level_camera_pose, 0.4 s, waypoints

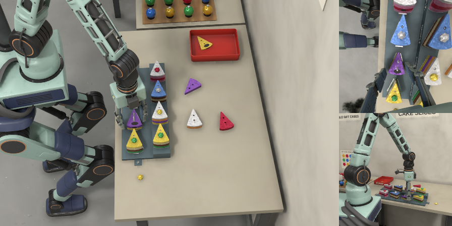R -147 1321 901, 0 100 0, 91 0 41, 61. Base. Camera 1365, -1 82 57, 100 2 0
R463830475500600500591500541061 B500500500

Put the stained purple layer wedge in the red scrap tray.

R463830475500600500591500541044
